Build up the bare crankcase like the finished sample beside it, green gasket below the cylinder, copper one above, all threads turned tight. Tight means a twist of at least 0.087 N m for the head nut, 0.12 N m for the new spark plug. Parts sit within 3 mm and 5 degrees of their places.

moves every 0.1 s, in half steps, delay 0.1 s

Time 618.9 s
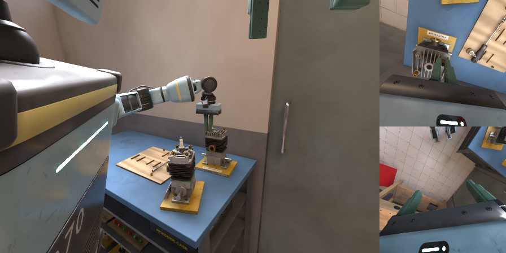C518 R523492299501600500485500599110e514475232 L519572461500600500422500563009e444531450

L502498501500608500500
L502498501500606500500
L502498501500606500500
L502498501500606500500
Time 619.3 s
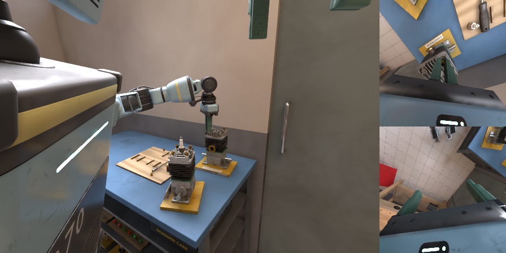C518 R523492299501600500485500599110e514475232 L519572461500600500492500600009e444531450

L502498501500606500500
L502498501500606500500e500494500
L502498501497606501500
L502498501497606501500
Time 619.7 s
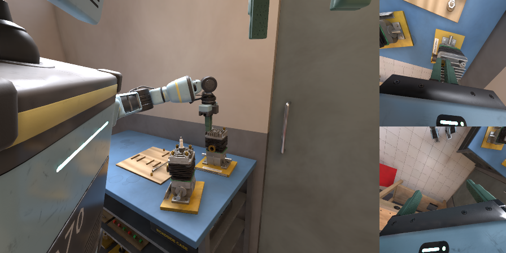C518 R523492299501600500485500599110e514474232 L519572461500600500558500581009e444531450

L503498499500606500500
L503498499500606500500
L502498501500606500500
L502498501498606499500
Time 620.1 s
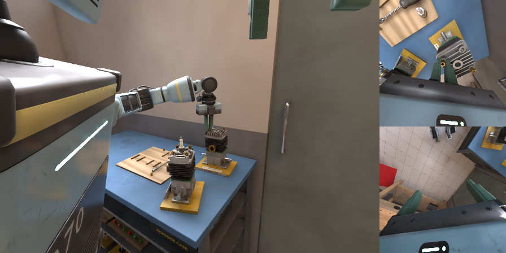C518 R523492299501600500485500599110e514474231 L519572461500600500600500505009e444531450

L502498501498606499500e499494502
L502498501500606500500
L502498501500606500500
L502498501500606500500
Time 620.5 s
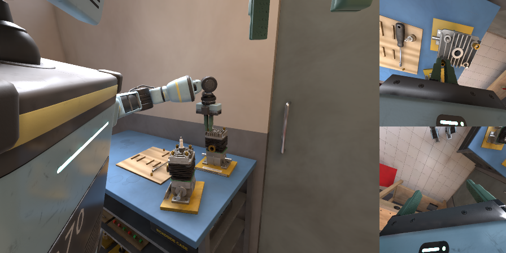C518 R523492299500600500485500599110e514475232 L519572461500600500573500432009e444530450

L502498501500598500500
L502498501500562500500
L502498501500522500500
L502498501500504500500
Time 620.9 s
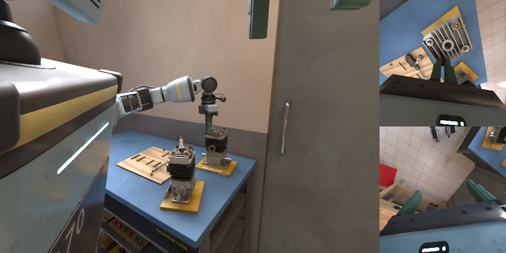C518 R523492299501600500485500599110e514475232 L519572461500600500526500403009e444530450

hold
hold
L502498501500498500510
L502498501500498500508
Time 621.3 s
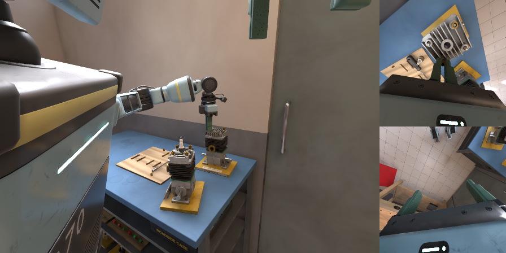C518 R523492299501600500485500599110e514475232 L519572461500600500524500403009e444530450

hold
hold
L498500499500492500500
L498500499500456500500
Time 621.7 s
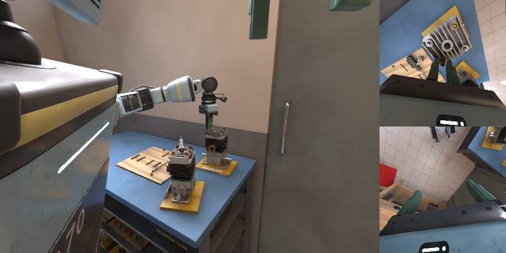C518 R523492299500600500485500599110e514475232 L519572461500600500525500403017e444530450

L500500500500416500500
L500500500500396500500e500494500
L500500500500394500500
L500500500503394499500
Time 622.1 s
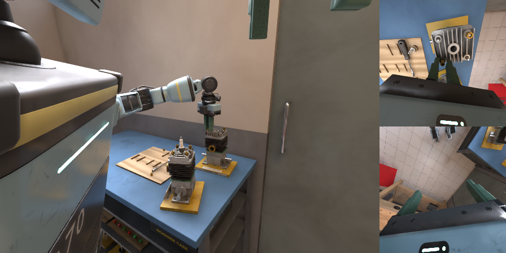C518 R523492299501600500485500599110e514474232 L519572461500600500577500436017e444530450

L500502500502394501500
L500500500500394500500
L500500500501392498500
L500500500501392498500
